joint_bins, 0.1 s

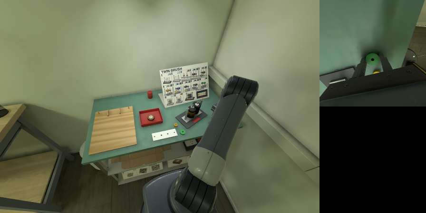R joints 49 61 64 0 55 22, 433 -422 834, 0 0 -100, -95 -33 0, 41. Torso joints 516. Base. Head -16 46. Camera 18 130 1543, 67 -19 -72, -28 -96 0

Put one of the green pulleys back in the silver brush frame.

128 128 128 128 128 128 67 128 128 128 128 128 128
